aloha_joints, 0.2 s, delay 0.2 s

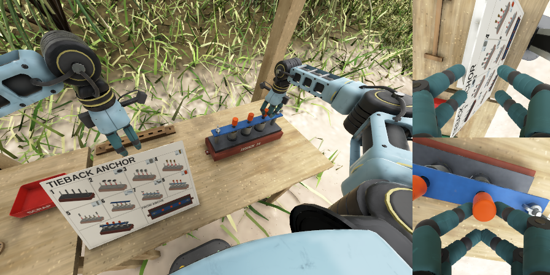R joints 84 64 -91 64 -92 81 -105, 525 -509 194, 3 -4 -100, 27 -96 5, 17, tips 18 -14 130, 19 20 132, -19 5 127, -19 -6 127. L joints 103 32 -87 102 -77 97 -93, 439 80 350, 0 0 -100, -96 -28 0, 37, tips 18 26 131, 19 -27 131, -19 -26 131, -19 26 131. Torso joints 780. Base. Camera 126 -30 675, 59 -23 -77, -36 -93 0
[1.802, 0.555, -1.520, 1.776, -1.347, 1.696, -1.623, 0.33, 0.018, 0.026, 0.131, 0.019, -0.027, 0.131, -0.019, -0.026, 0.131, -0.019, 0.026, 0.131, 1.461, 1.124, -1.580, 1.125, -1.609, 1.419, -1.838, 0.16, 0.018, -0.014, 0.130, 0.019, 0.020, 0.132, -0.019, 0.005, 0.127, -0.019, -0.006, 0.127, 0.780, 0.000, 0.000, 0.000]

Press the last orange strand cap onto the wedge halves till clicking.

[1.801, 0.554, -1.521, 1.775, -1.348, 1.695, -1.623, 0.33, 0.018, 0.026, 0.131, 0.019, -0.027, 0.131, -0.019, -0.026, 0.131, -0.019, 0.026, 0.132, 1.473, 1.140, -1.576, 1.148, -1.614, 1.432, -1.829, 0.27, 0.018, -0.022, 0.131, 0.019, 0.028, 0.132, -0.019, 0.015, 0.129, -0.019, -0.015, 0.129, 0.780, 0.000, 0.000, 0.000]
